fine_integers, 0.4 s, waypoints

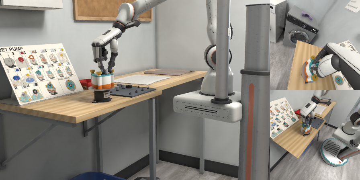R 401 401 1006, 0 2 -100, 26 97 2, 1, tips 21 50 177, 23 83 178, 9 62 97, -14 58 86, -30 57 78. Base. Camera -777 1357 1174, 71 -68 -18, -70 -72 -2
40136,40074,100572,-4095,-31128,-247,81,2061,5033,17717,2295,8250,17844,918,6239,9709,-1420,5841,8613,-3016,5662,7807,0,0,0

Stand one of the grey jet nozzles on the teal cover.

40108,40021,100484,-4095,-31128,-253,517,2048,4691,17728,2287,8572,17825,909,6229,9685,-1468,5902,8651,-3024,5668,7883,-3,-2,2
